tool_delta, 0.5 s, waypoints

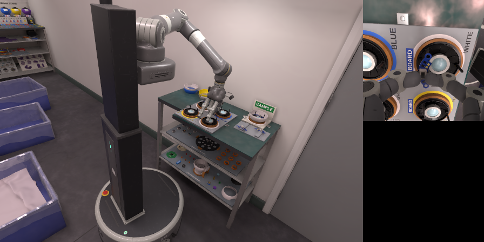R 256 598 1092, 0 100 0, -67 0 -75, 5, tips 0 -16 158, 30 111 168, 0 12 160, -30 113 166. Base. Camera 674, 5 53 85, 100 -9 0

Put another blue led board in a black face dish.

R501499506495500501495t500502499i500500500m500498498r500504497 B500500500
